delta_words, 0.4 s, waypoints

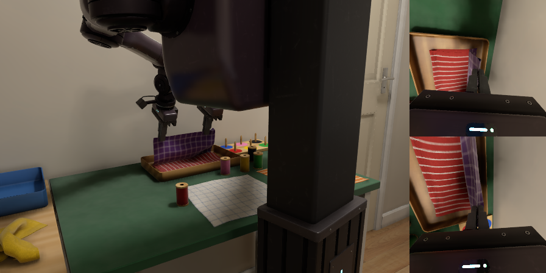R -2 271 1188, -17 94 30, -47 -34 82, 2. L -159 270 1101, -18 94 30, -46 -35 82, 2. Base. Camera 1164, -1 24 97, 100 2 0

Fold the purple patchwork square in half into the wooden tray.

R right 11 down 19 near 20 close 2 L right 11 down 19 near 20 close 2 B500500500
